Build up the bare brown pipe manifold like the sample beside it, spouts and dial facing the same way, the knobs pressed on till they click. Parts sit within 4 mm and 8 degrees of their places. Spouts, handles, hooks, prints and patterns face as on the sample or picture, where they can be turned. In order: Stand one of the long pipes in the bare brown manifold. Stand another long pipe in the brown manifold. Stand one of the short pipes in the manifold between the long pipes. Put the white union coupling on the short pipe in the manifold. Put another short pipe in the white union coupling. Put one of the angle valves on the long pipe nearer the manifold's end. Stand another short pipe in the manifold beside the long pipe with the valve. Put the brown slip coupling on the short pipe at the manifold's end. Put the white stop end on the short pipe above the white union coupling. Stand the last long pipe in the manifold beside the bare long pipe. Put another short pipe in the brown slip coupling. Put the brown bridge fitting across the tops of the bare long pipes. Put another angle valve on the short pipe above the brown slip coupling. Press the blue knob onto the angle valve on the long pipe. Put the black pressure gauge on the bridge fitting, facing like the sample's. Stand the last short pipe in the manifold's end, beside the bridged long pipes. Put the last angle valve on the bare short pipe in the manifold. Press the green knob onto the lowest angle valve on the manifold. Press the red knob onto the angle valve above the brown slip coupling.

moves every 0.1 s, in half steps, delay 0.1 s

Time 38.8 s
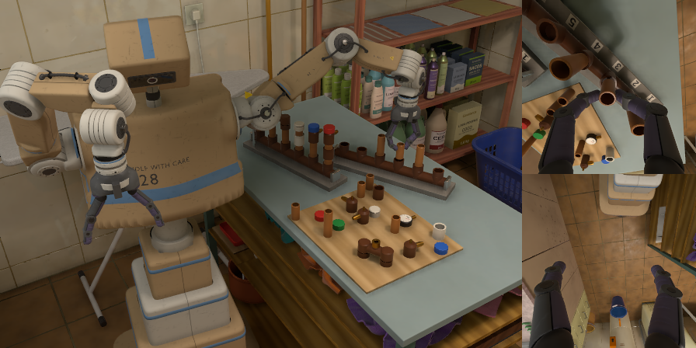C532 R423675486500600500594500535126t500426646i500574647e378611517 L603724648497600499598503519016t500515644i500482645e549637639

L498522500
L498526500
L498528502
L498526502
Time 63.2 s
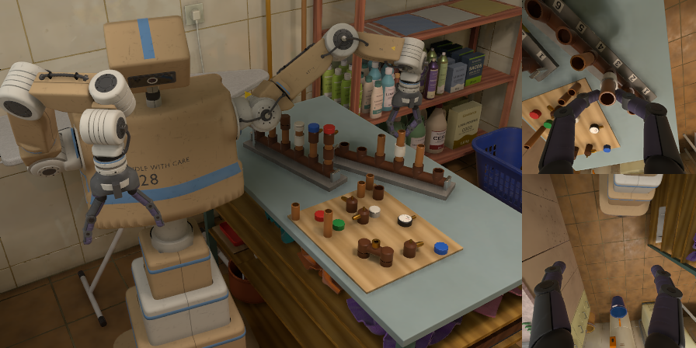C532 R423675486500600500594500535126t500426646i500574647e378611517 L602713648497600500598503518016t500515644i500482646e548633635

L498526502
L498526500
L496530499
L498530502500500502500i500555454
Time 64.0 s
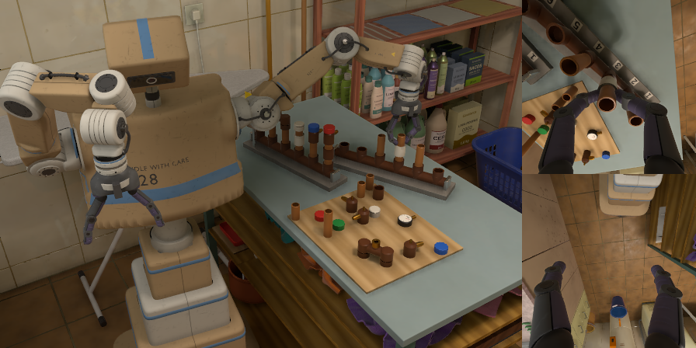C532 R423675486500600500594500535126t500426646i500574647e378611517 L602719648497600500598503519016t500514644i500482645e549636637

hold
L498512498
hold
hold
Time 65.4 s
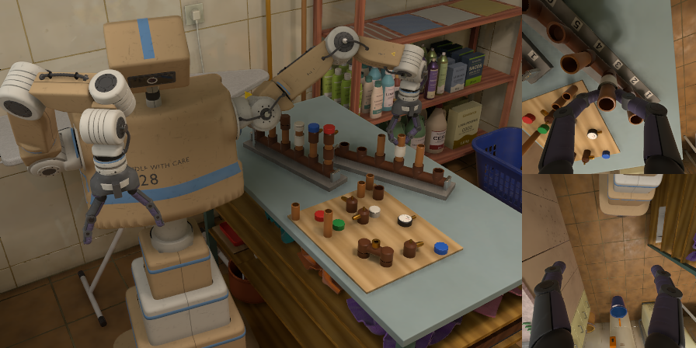C532 R423675486500600500594500535126t500426646i500574647e378611517 L603719648497600500598503519016t500514644i500482645e549636637

Lt500489495i500519493
Lt500501500i500500501
Lt500503500i500498500
Lt500504500i500496500
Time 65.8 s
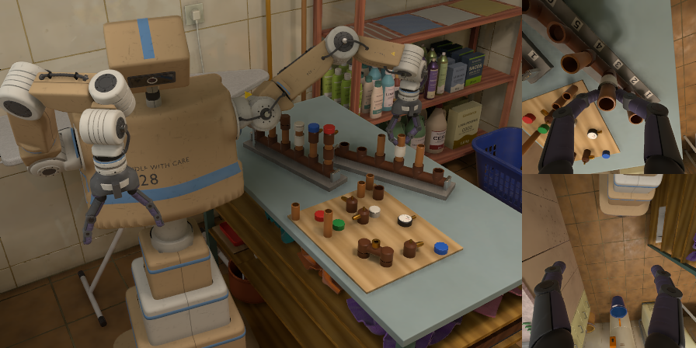C532 R423675486500600500594500535126t500426646i500574647e378611517 L602719648497600500598503519020t500517644i500480646e549636637

Lt500515501i500487500
Lt500516502i500486500
Lt500511501i500491500
Li500497500
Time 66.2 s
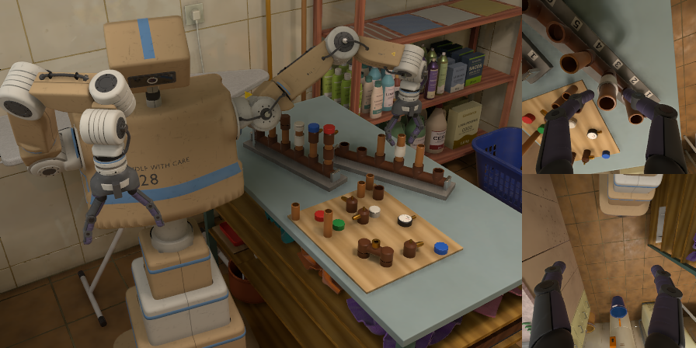C532 R423675486500600500594500535126t500426646i500574647e378611517 L603719648497600500598503519047t500532646i500468647e549636637

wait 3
L496492501
L496476501
L494456497500498500500
L482440485500488500500
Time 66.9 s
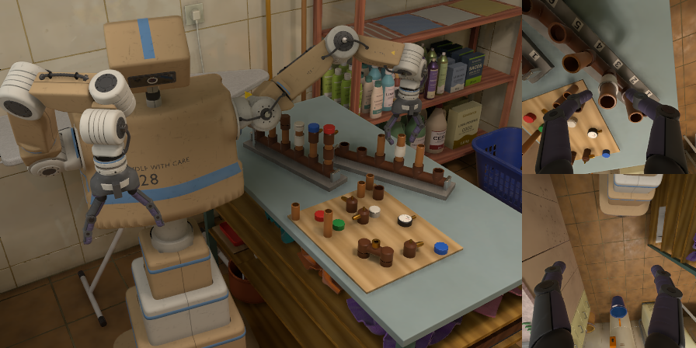C532 R423675486500600500594500535126t500426646i500574647e378611517 L602717648497600500598503519050t500533646i500467647e548635637

L466438469500476500500
L446466450500462500500
L434500438500452500500e457486549
L428518434500448500500e459498551
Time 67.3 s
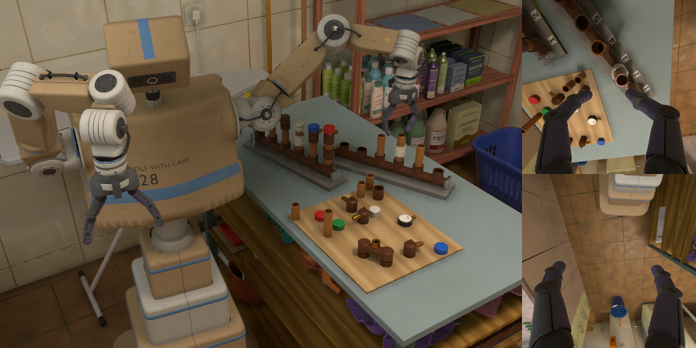C532 R423675486500600500594500535126t500426646i500574647e378611517 L596707641497600500593503536050t500533646i500467647e542627639

L430524434500448500500e472510545
L431526432500448500500
L432526434500448498500e489516525
L430526434500448500500e492508513
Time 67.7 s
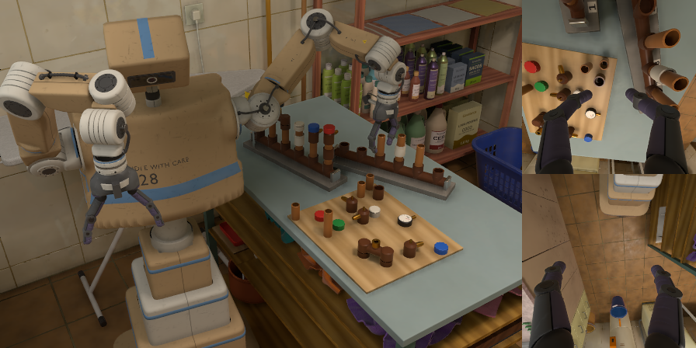C532 R423675486500600500594500535126t500426646i500574647e378611517 L581712626499600500572501569050t500533646i500467647e534628649

L429526432498448500500e505512507
L430532434498448500500
L436538439498452500500
L448552450498462502500
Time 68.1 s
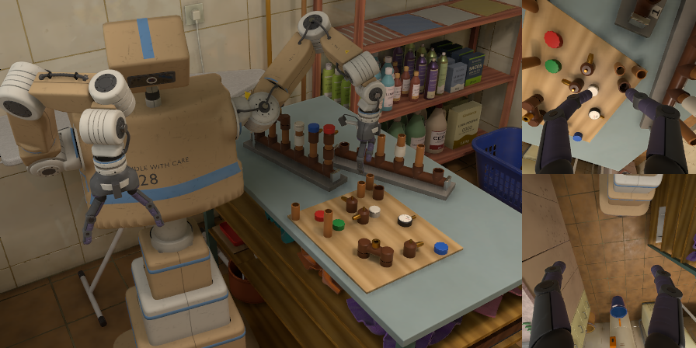C532 R423675486500600500594500535126t500426646i500574647e378611517 L567719611501600501540499592050t500533646i500467647e534631652

L461564464498472502500
L480556483498486500500
L493540495498496500500
L494520499
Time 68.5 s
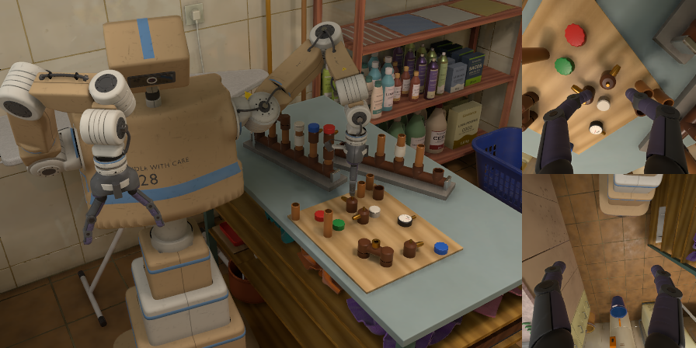C532 R424675486500600500594500535126t500426646i500574647e378611517 L559731603501600500520500598050t500533646i500467647e542638649

L496504501
hold
hold
L500522502t500496500i500505500
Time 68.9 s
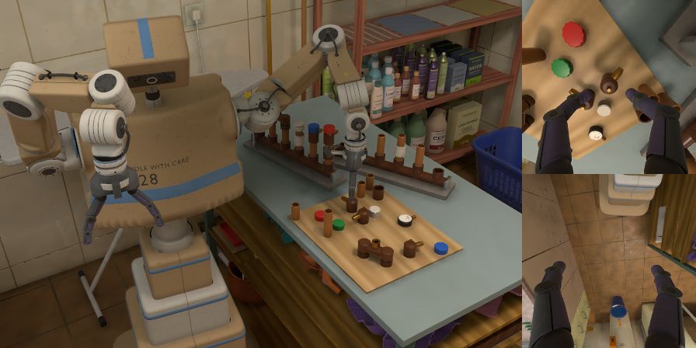C532 R423675486500600500594500535126t500426646i500574647e378611517 L559734603500600500519500598050t500533646i500467647e543639649

L500544502500498500500
L500546500t500496500i500505500
L498536502t500496500i500505500
L496518501500500500500t500496500i500505500
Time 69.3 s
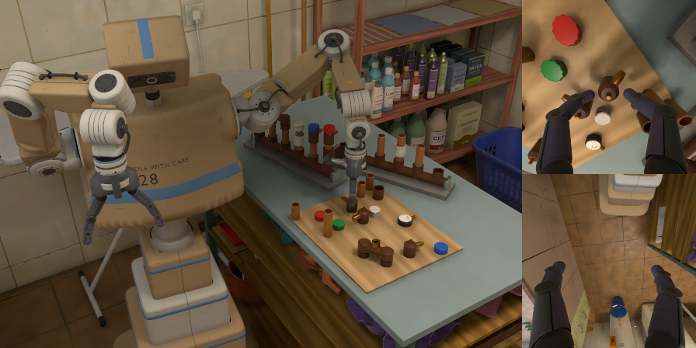C532 R424675486500600500594500535126t500426646i500574647e378611517 L559742603500600500518500598042t500530646i500471647e546643647

Lt500496500i500505500
Lt500496500i500505500
Lt500496500i500505500
Lt500501500i500501500
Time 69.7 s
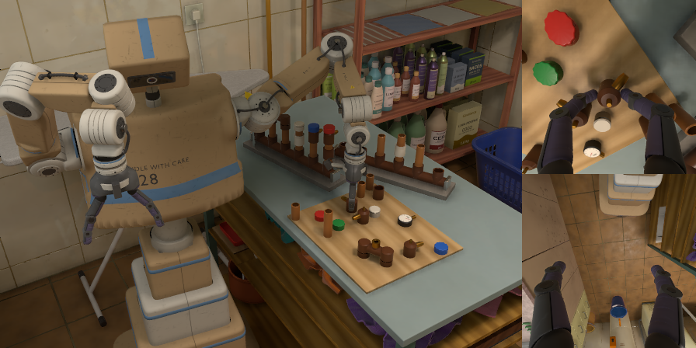C532 R423675486500600500594500535126t500426646i500574647e378611517 L559745603500600500518500598031t500524646i500477647e547644646

Lt500492498i500513496
Lt500484494i500525490
Lt500477491i500532485
hold
Lt500477491i500532485
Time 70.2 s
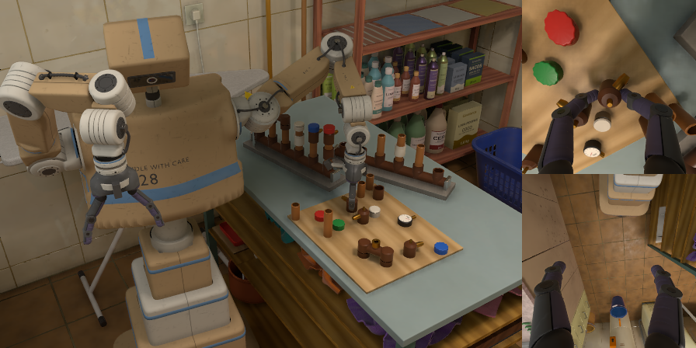C532 R423675486500600500594500535126t500426646i500574647e378611517 L559745603500600500518500598027t500523645i500479646e547644646

hold
Lt500478491
L498492502t500473488i500538480
L502472502500502500500t500461477i500552461
L507450507500506500500t500458473i500555455
L529434522500520500500i500556454
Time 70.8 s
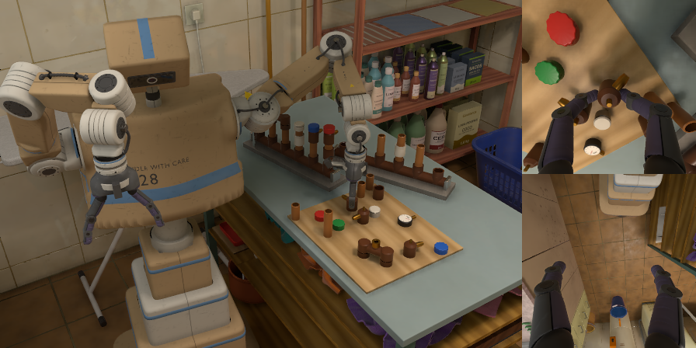C532 R424675486500600500594500535126t500426646i500574647e378611517 L559743603500600500519500598026t500522645i500479646e546643647

L554428536500536500500
L570436546500548500500
L578448551500554500500
L583452554502558500500
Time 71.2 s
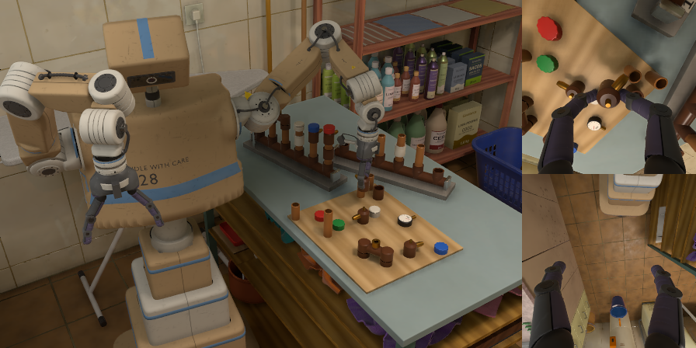C532 R423675486500600500594500535126t500426646i500574647e378611517 L570729610499600500542501591026t500521644i500479646e540636650

L583452554502558500500
L583450554500558500500
L583450554500558500500
L581452554500556498500
